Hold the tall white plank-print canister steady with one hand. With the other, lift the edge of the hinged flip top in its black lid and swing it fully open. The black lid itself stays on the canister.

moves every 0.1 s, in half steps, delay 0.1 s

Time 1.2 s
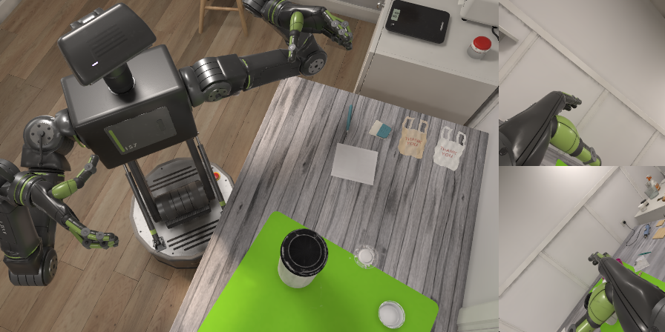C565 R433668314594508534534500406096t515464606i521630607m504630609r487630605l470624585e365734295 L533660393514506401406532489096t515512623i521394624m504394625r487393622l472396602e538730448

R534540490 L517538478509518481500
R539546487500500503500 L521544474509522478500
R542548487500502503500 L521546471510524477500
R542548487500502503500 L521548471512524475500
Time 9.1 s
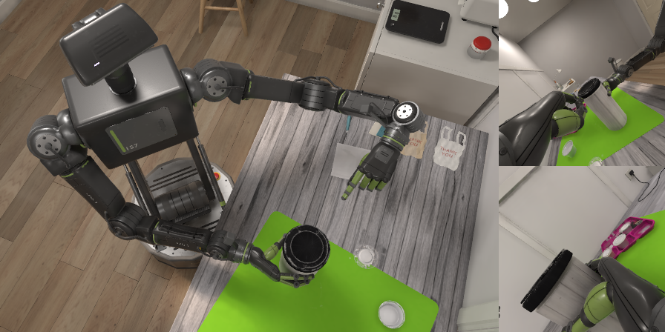C565 R529764307594500533533500406096t516482620i521604624m504604625r488603621l472605602e403775335 L565742347473588461551548572000t533421594i528394624m505460565r490462559l478463556e542742422

L450526481493496505500i500496497
L442530477493494505500i500496497
L447528478493494505500i500496497
L455522484493496505500i501496497
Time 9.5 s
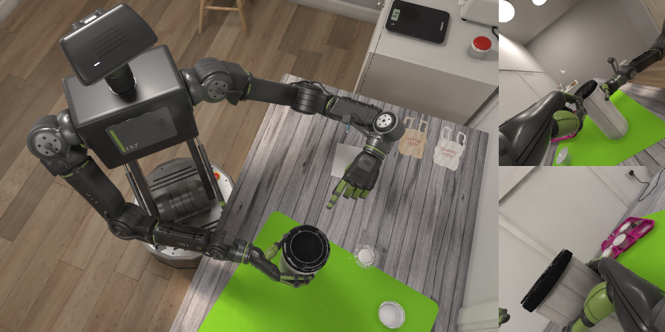C565 R529764307594500533533500406096t516482620i521604624m504604625r488603621l472605602e403775335 L555748342472585456546552572000t533422594i528394624m505460564r490463558l478463555e537751426

Rt496514503 L467516489494496503500i501496497
L478510494i501496497e489514509
L489502498499500501500e496504507
hold
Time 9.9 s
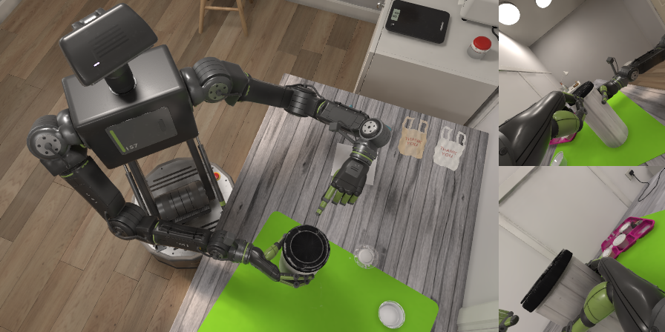C565 R529764307594500533533500406096t516482620i521604624m504604625r488603621l472605602e403775335 L549751340471583453543555571000t533422594i528394624m505460564r490463558l478463555e533758428

R499496501 Li500496497
Li500496497
hold
Rt497513502r500492502 Li501496497
Li501496497
Li501496497
L496496496
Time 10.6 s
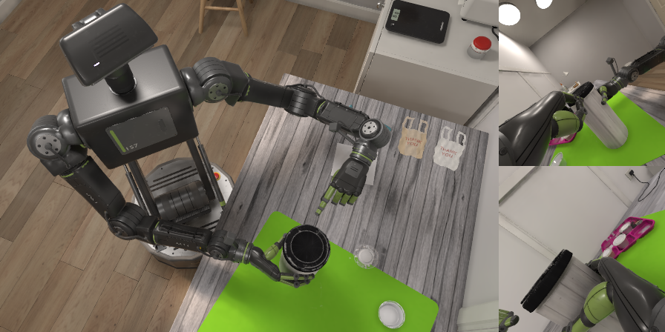C565 R529763308594500533533500406096t516482620i521604624m504604625r487603622l472605602e403775335 L549751340470583453543556571000t533422594i528394624m505460564r490463558l478463555e533758428

L492488476i500496497
L488484462i500496497
L487490467i500496497
L488496475i501496497
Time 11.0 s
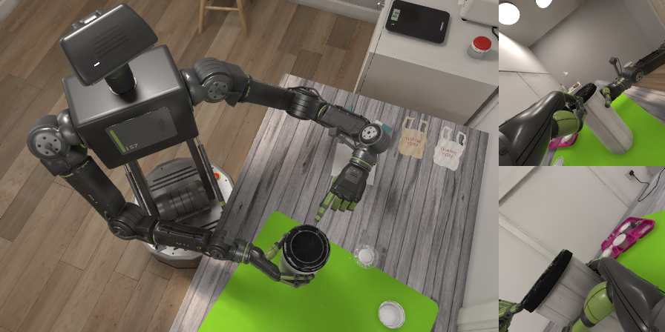C565 R529764307594500533533500406096t516482620i521604624m504604625r487603622l472605602e403775335 L548749334470583453544556571000t533422594i528394624m505460564r490463558l478463555e534757425

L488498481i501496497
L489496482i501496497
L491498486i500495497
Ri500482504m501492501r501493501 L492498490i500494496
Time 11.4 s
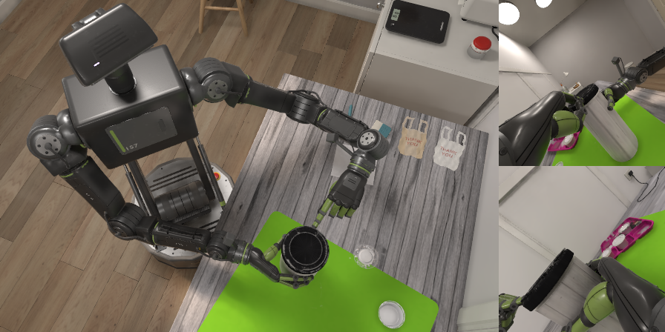C565 R528763307595500532532501405096t517482620i521604624m504604625r487603622l472605602e403775335 L546749330470583453543556571000t533422594i529396625m505460564r490463558l478463555e535757421

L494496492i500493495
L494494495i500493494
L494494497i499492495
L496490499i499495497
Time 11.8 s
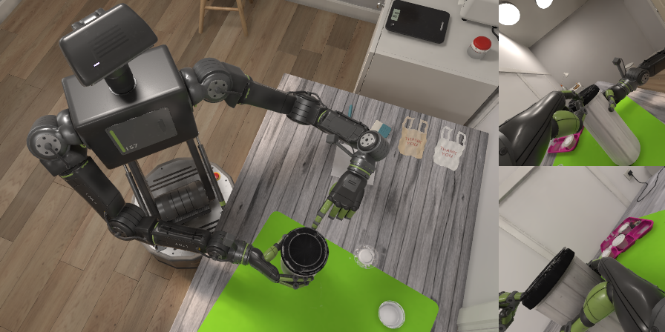C565 R528763307595500533533501405096t519482620i521605624m505604625r488602622l472605602e403774335 L546748329470583452544556570000t533422594i529394621m505460564r490463558l478463555e535756420

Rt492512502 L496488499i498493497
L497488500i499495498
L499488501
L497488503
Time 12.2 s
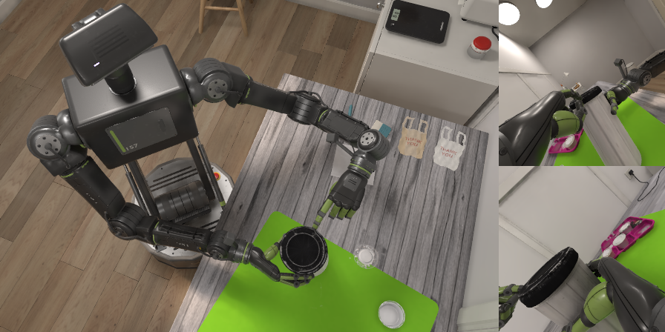C565 R529763307594500533533501406096t515483620i521603625m505602626r488600622l472605602e403775335 L546746329470583453543556571000t533422594i528389618m505460564r490463558l478463555e536756420

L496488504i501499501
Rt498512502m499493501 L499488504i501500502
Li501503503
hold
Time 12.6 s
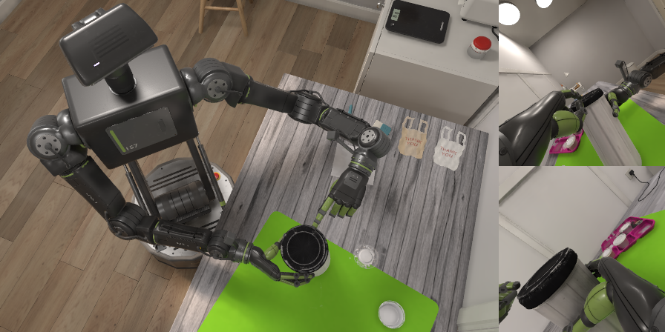C565 R529763308594500533533500406096t514483620i521603625m505602626r488599622l472605602e403775335 L546744329470583453543556571000t533422594i529387619m505460564r490463558l478463555e536755420

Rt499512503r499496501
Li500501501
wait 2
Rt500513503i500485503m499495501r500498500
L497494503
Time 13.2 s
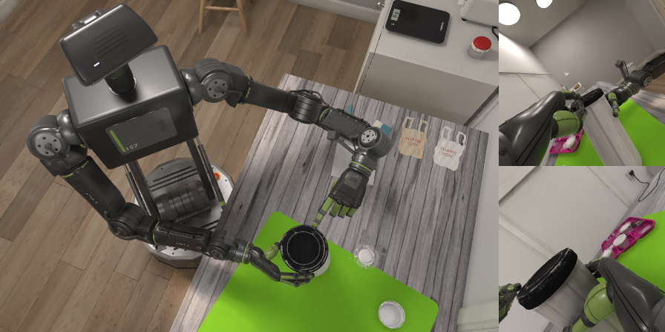C565 R529763308594500533533500406096t515482620i521602625m505601626r487598623l472605602e403775335 L546744329470583453543556571000t533422594i529390622m505460564r490463558l478463555e536755420

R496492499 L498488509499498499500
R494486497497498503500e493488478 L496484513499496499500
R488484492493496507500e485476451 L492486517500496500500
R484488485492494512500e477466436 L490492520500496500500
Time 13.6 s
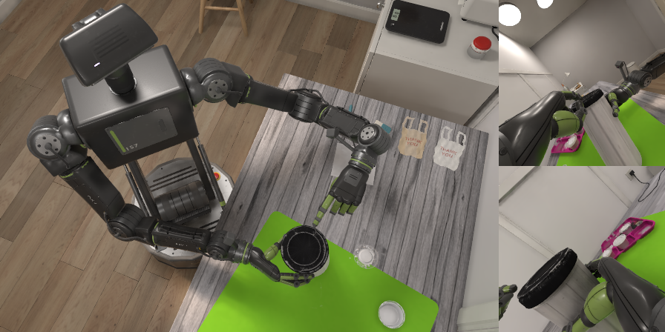C565 R528763307594502533533500406096t515483620i521602625m504602626r487599622l472605602e403774333 L546742330472583452543556571000t533422594i529390622m505460564r490463558l478463555e536754421

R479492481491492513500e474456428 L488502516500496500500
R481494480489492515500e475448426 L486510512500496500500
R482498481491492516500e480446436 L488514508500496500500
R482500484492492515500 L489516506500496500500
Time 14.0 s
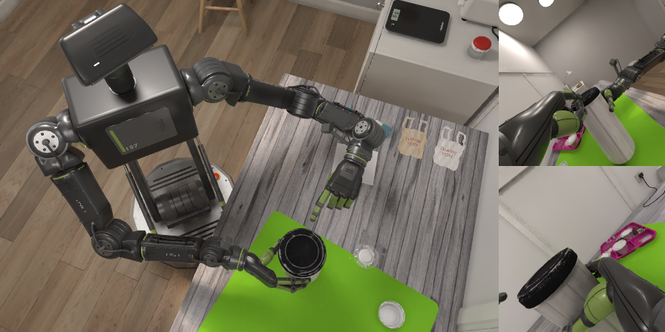C565 R525762303592514538538497408096t515483620i521602625m504602626r487599622l472605602e397765318 L544743334473583451540556573000t533422594i529390622m505460564r490463558l478463555e534756426

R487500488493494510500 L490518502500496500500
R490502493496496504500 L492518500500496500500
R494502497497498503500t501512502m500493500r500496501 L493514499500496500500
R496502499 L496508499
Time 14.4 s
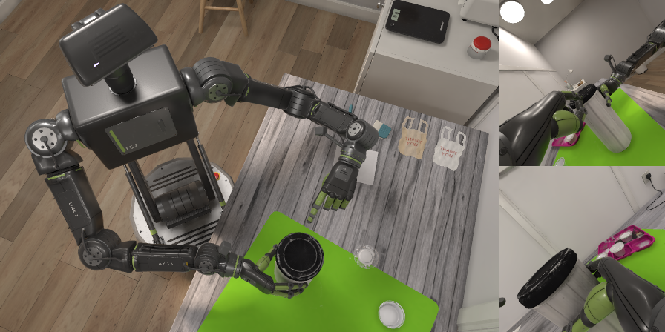C565 R522764301588522541543496410096t515483620i521602625m504602626r487599622l472605602e394757310 L542748334474583450538556574000t533422594i529390622m505460564r490463558l478463555e532759428

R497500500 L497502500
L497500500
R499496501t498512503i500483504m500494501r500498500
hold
